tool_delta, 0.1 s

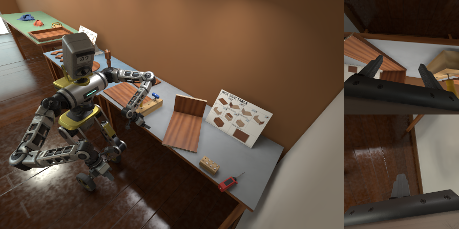R -222 842 445, 43 90 -9, 71 -40 -57, 0. L -110 942 941, 52 77 38, -59 0 81, 92. Base. Camera 1780, 6 66 75, 100 -9 0

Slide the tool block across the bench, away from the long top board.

R500500500500500500500 L500500500500500500500 B450498537
